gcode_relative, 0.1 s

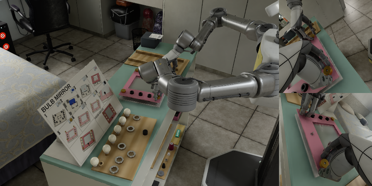R 578 -94 879, 0 -1 -100, 73 69 -1, 26, tips 15 29 134, 26 72 135, 7 72 136, -11 47 60. L 572 135 879, 0 1 -100, 4 100 1, 26, tips 15 -29 133, 26 -70 135, 6 -71 135, -11 -47 60. Base. Camera 243 1255 1740, 29 -76 -59, -93 -36 -1

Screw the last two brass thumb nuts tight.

T1 G91 G1 X0.1 Y0.0 Z0.3 A0.1 B0.0 C7.6 S26.1
T1 M100 (index) -0.9 1.3 -0.1
T1 M100 (middle) 0.0 0.9 0.0
T1 M100 (ring) 0.0 -2.1 5.0
T2 G91 G1 X-0.4 Y0.7 Z-0.2 A0.1 B-0.1 C7.8 S26.4
T2 M100 (index) 0.0 -1.8 0.0
T2 M100 (ring) 0.0 2.1 3.0
